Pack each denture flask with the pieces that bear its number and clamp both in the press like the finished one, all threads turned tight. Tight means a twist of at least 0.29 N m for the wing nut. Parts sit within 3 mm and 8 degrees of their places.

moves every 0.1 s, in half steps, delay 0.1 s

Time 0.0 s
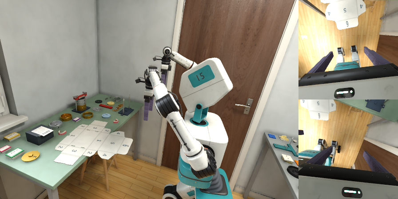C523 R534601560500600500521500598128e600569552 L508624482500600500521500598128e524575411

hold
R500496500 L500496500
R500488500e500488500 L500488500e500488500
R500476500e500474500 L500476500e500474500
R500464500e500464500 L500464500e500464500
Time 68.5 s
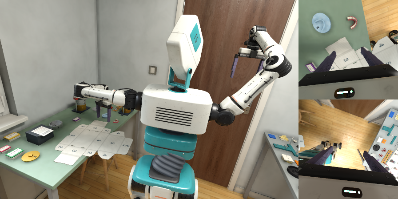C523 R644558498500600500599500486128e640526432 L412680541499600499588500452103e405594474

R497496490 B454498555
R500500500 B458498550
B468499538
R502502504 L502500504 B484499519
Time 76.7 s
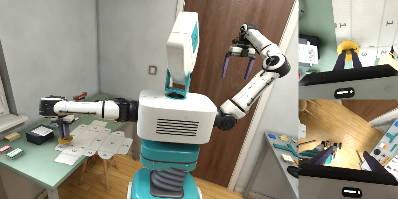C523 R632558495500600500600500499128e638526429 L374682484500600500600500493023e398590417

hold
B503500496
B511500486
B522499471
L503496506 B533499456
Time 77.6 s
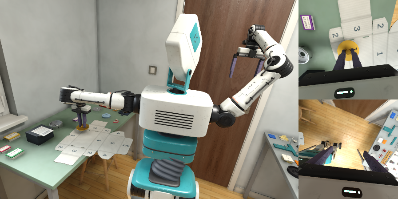C523 R649558495500600500598500479128e642527429 L395682538501600500596499472023e406590474

B549497434
B544497441
B537498450
B527499463
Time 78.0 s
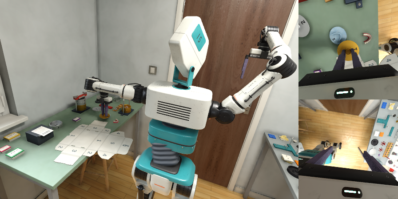C523 R666558493500600500592500460128e645527429 L424682584500600500589500454023e421590517

R498500498 L498496496 B516499478
L495496494
R498498496 L495496494
L498496496500500500500
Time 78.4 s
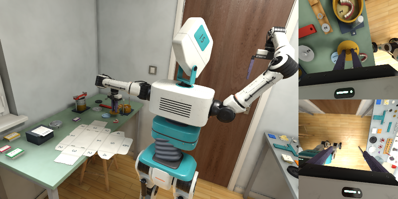C523 R670558491500600500589500455128e646526429 L434682596500600500586500449023e426590525

hold
hold
hold
hold
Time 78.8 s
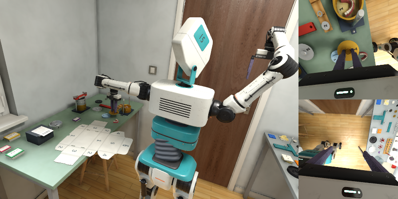C523 R670558491500600500589500455128e646526429 L434682595500600500586500449023e426590525

hold
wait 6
L500496498
hold
hold
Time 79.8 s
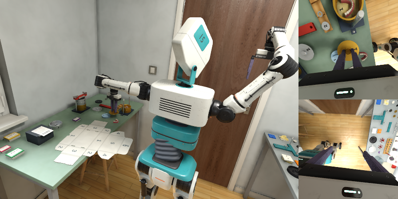C523 R670558491500600500589500455128e646526429 L434682595500600500586500449023e425590524

hold
L498488516
L494480535
L492474557
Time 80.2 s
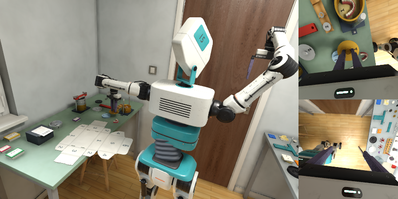C523 R670558491500600500589500455128e646526429 L433680599500600500586500450023e427591527

L491468573
L503466584
L519470587
L542478580
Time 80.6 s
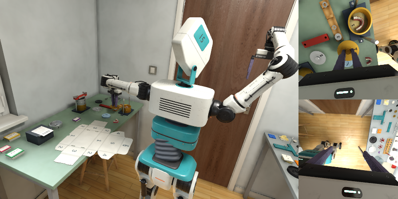C523 R670558491500600500589500455128e646526429 L433674616501600499586499449023e435594542

L559484568
L571494549
L575500528
L561504510
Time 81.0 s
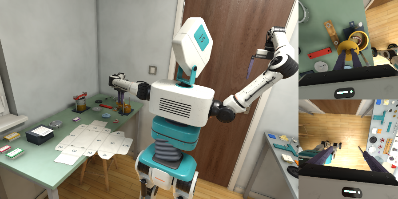C523 R670558491500600500589500455128e646526429 L450673628500600500586500449023e444596553

L542504500
L522502496
hold
hold
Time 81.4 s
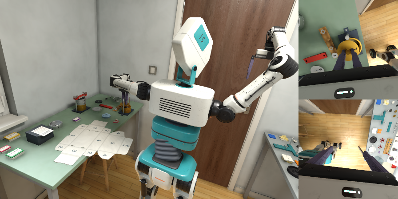C523 R670558491500600500589500455128e646526429 L454674627500600500586500449023e444596553

hold
hold
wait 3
L514498497
L523502494
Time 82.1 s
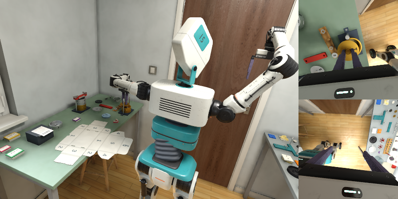C523 R670558491500600500589500455128e646526429 L455674627500600500586500450023e444596553

L521508494
L512514495
L506516497
L502512498e500494500
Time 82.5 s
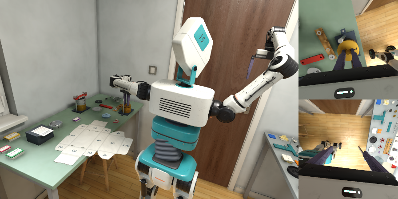C523 R670558491500600500589500455128e646526429 L458678626500600500586500449023e444597553

L500504500
L500498500
hold
hold
L500500500500500500512
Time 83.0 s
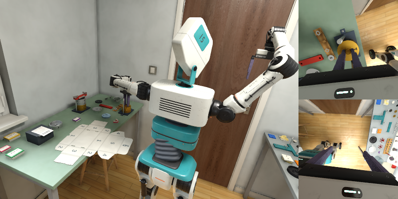C523 R670558491500600500589500455128e646526429 L458678626500600500586500450023e444596554

hold
hold
hold
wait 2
L500488500
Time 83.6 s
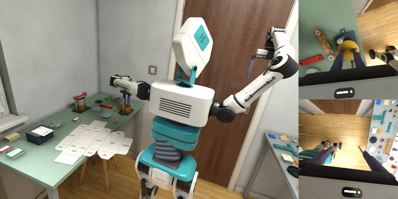C523 R670558491500600500589500455128e646526429 L458678626500600500586500450035e444596554

L500466500
L500440500
L500420498
L500412498
